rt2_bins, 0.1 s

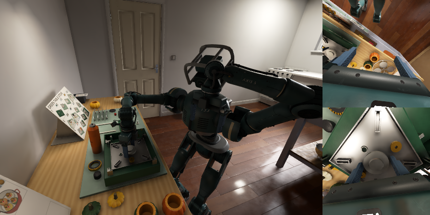R 492 -125 99, 0 1 -100, -80 -61 -1, 77. L 309 171 327, 0 0 -100, 0 100 0, 110. Base. Camera 777 419 618, -62 -67 -42, -74 67 2

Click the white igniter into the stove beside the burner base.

0 127 128 133 128 128 128 76 128 128 128 128 128 128 0 128 128 128
